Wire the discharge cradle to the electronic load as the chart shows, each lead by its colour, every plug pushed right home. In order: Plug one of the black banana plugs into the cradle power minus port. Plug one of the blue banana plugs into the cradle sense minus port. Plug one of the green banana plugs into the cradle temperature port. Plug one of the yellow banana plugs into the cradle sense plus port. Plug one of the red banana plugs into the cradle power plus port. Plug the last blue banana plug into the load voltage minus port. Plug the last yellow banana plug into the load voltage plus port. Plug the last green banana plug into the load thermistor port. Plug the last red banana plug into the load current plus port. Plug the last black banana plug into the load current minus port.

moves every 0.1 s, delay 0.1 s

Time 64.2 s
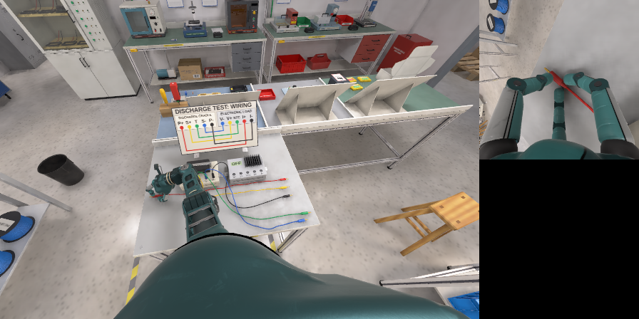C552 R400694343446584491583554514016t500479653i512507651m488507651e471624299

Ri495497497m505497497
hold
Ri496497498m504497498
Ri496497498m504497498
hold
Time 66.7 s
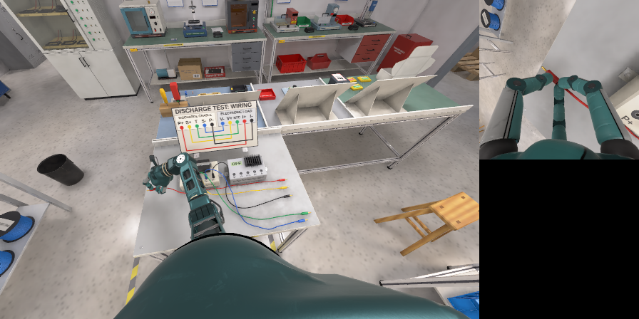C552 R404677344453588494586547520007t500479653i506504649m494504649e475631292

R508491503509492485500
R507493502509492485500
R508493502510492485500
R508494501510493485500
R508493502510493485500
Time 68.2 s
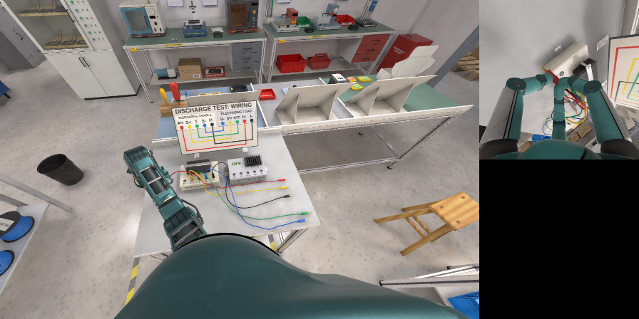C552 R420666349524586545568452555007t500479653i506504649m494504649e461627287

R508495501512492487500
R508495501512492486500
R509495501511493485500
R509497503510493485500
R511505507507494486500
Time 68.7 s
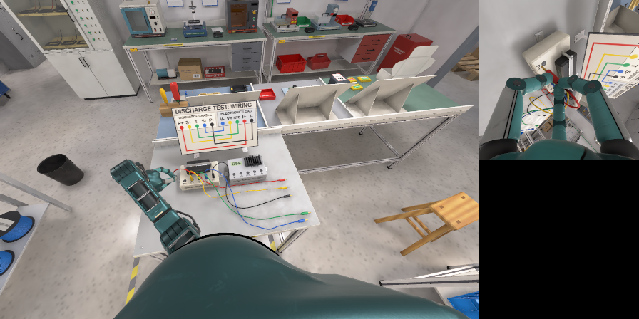C552 R425662350536566566544426550007t500479653i506504649m494504649e459631280

R513513511504496487500
R511516513502498491500
R507515512500499495500
R504509507
hold
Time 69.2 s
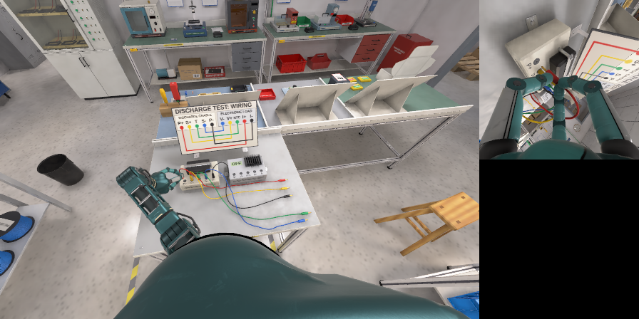C552 R431669356543555572528417548007t500479653i506504649m494504649e459631279

hold
R500500499
hold
hold
hold
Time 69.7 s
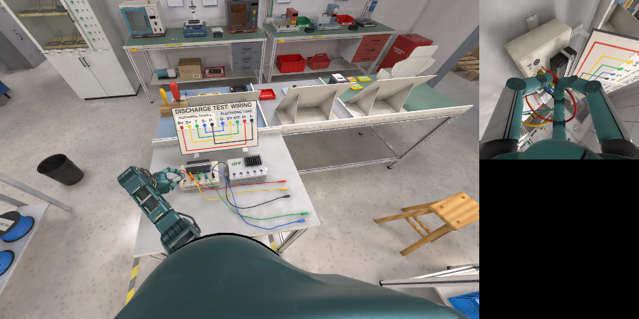C552 R431669356543555571528417548007t500479653i506504649m494504649e460631279

hold
R499502499499500500500
R499505499
R498506500498500501500
R499506500
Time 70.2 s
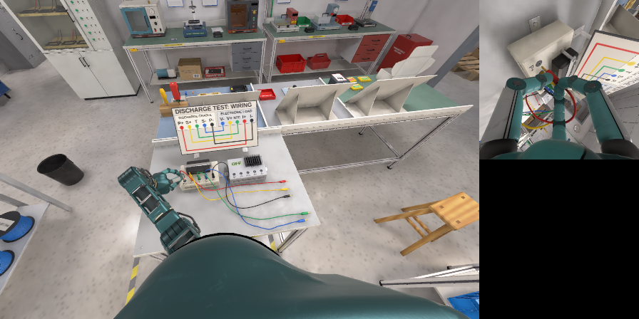C552 R430671356542557570528418549007t500479653i506504649m494504649e459631280

R502505501
R504505502
R502504501
R500504500
hold
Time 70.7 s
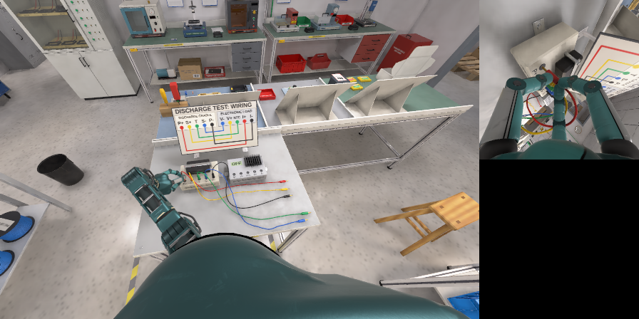C552 R431673356542557570529418550007t500479653i506504649m494504649e460631280

hold
hold
R500503500
R500506500
R500508500
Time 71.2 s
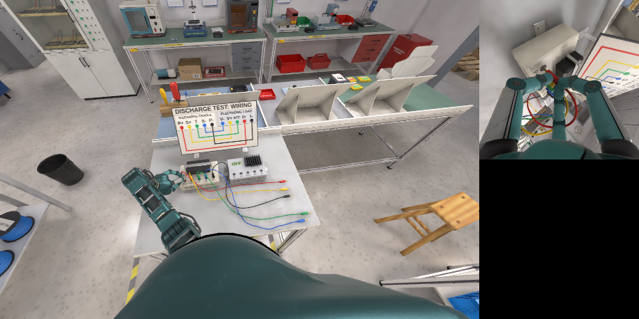C552 R431674357542557570529418549007t500479653i506504649m494504649e460631280

R500510500
R500510500
R500512499m509495494
R500514499
R501514501m510494494
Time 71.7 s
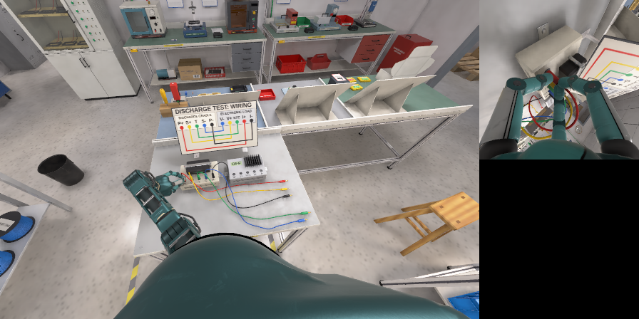C552 R430677357542557571529418549008t500479653i507504649m493504649e459631281

R501512500
hold
hold
R500506500499500500500i513507504m488507504
R500501500500500500500i515509504m486508504
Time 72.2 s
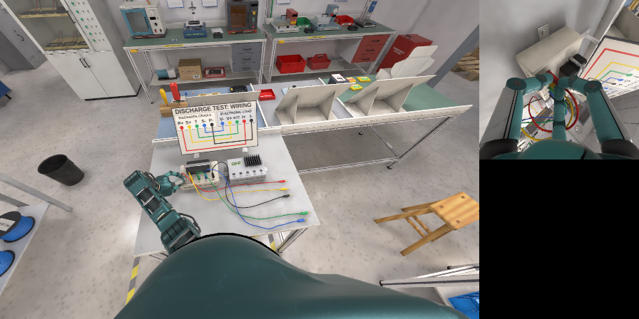C552 R430677358542556571529417548008t500479653i507504649m493504649e459631281

R500499501i516509504m484509504
Ri508504502m492505502
Ri499500500m499500500
Rm503498500
Rm503498499
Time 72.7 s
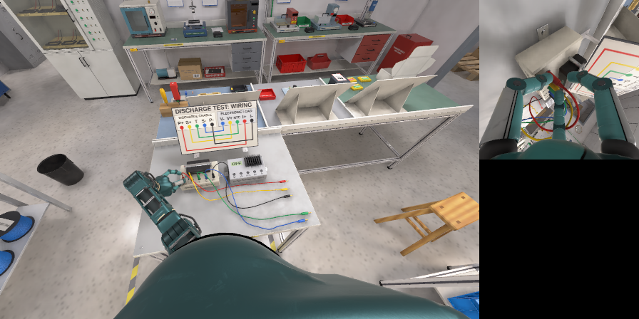C552 R431677357542556571529417548029t500479653i520512653m479512653e460631279

Ri498499500
hold
hold
R495497490
R489492480
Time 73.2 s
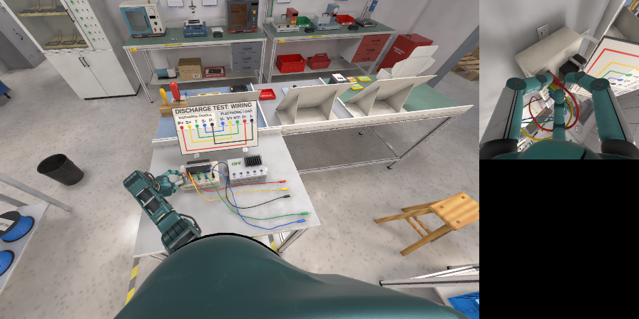C552 R431676356542556571529417548025t500479653i518510653m482511652e460631279

R483484473
R481476469501499501500
R483474471504495499500
R488475477507490497500
R492480484508487496500
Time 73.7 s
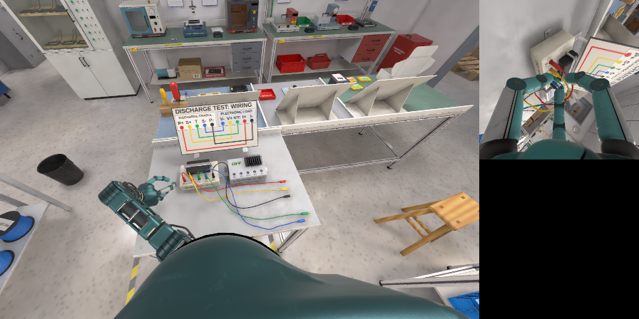C552 R422666342538553576526415546025t500479653i518510653m482511652e458634272

R495485487509485496500
R498487489509485495500
R500487488509485494500
R502486488509485494500
R504486487509485493500
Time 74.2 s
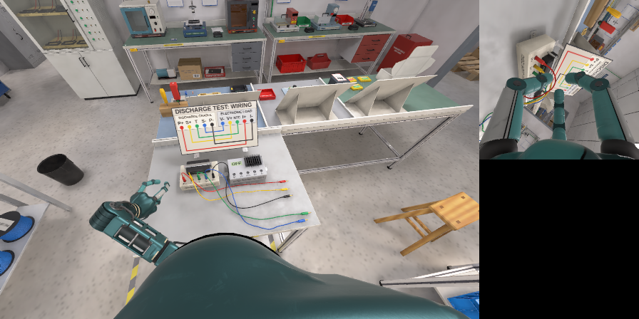C552 R420657335518537591506407537025t500479653i518510653m482511652e465640261

R507486487508485492500
R511487488508485491500
R515488490507486490500
R519490492506487489500
R523494494504488488500
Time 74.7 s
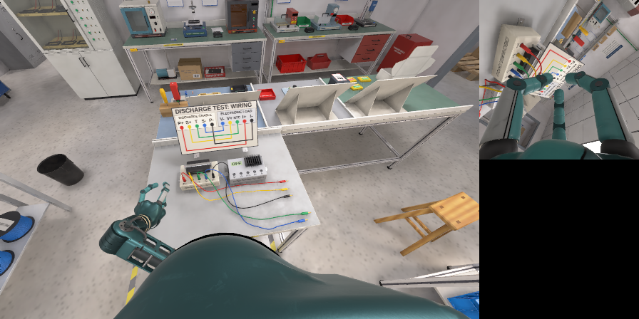C552 R425649329496523597482404522025t500479653i518510653m482511652e478646253

R527499496502488486500
R531503498500489485500
R535507500498491485500
R538511502496492484500
R539514503494493484500
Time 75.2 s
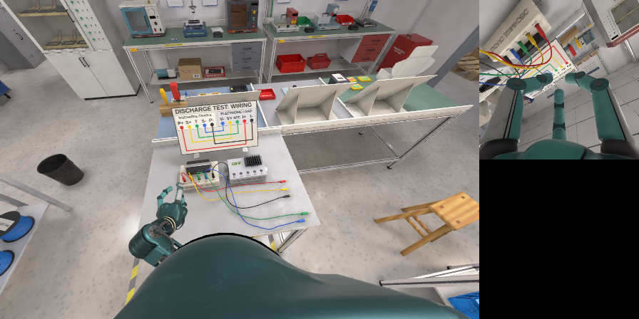C552 R441650327481526595454413515025t500479653i518510653m482511652e493649247

R541517503492495484500
R542518502491496484500
R544519502491497484500
R545519501490498485500
R546518500489499485500
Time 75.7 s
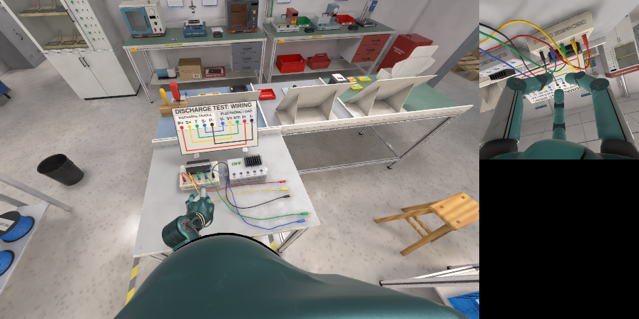C552 R464660329483546587429433521025t500479653i518510653m482511652e503649240

R546517499489499485500
R545516498489499485500
R545515498489500485500
R545513497489500484500
R544511496489499485500
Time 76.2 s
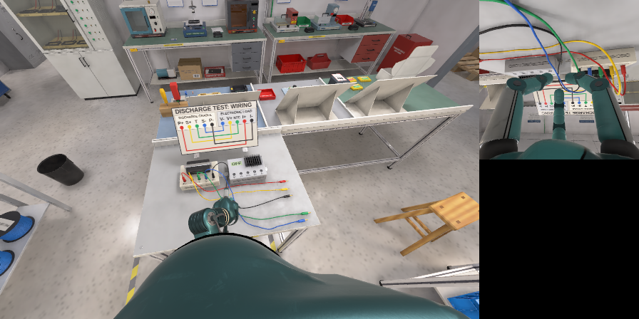C552 R490670328497566575413461530025t500479653i518510653m482511652e503648235

R543510496488498485500
R542509495488498485500
R540507495489498485500
R538506495489497485500
R537506495488497485500
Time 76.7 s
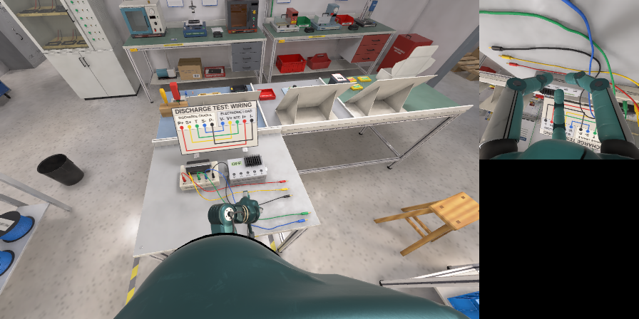C552 R513675325513579560405493531025t500479653i518510653m482511652e501649234

R536506495488496486500
R534506494488496487500
R533505493488496487500
R532505493487495487500
R532505492486495488500
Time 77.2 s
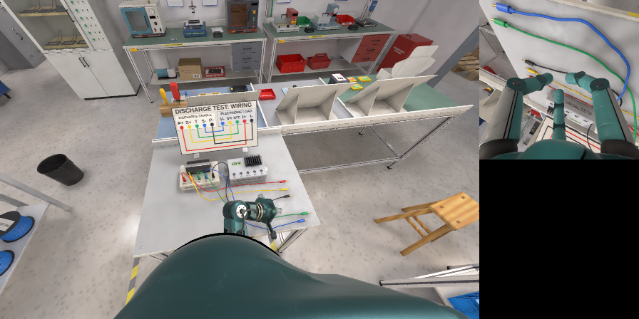C552 R533678321530586542405523521025t500479653i518510653m482511652e499649236

R531505491486495488500
R529504491486495489500
R528504490486495490500
R528504490486495490500
R526503490486495490500
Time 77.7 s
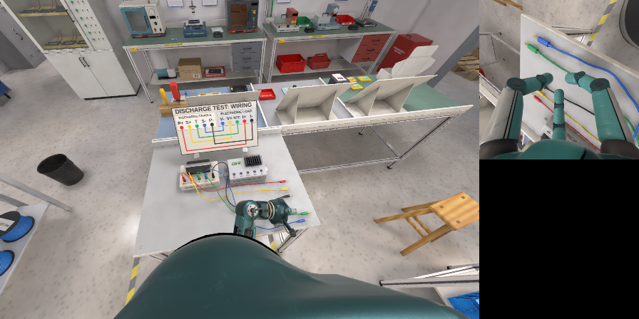C552 R550681315544587522411545502025t500479653i518510653m482511652e498649238

R523503491487496492500
R518502492490497494500
R512501495494498496500
R506500497497499497500
R502500499
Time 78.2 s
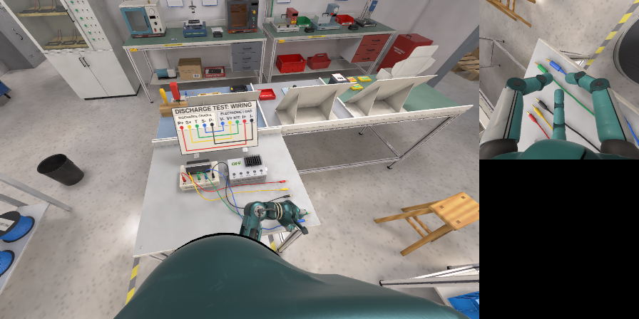C552 R560682311553584509417554487025t500479653i518510653m482511652e498649240

R500501500500500500500
hold
hold
R507505501500499500500
R513512502500498500500
R516519503
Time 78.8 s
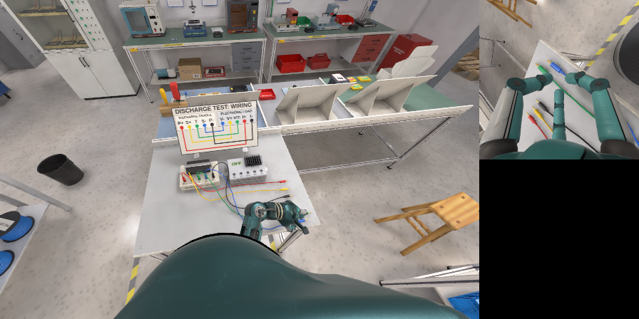C552 R562683311554584509417554486025t500479653i518510653m482511652e498649240

R515523503500498500500
R509521502
R503515501
R500508500
hold
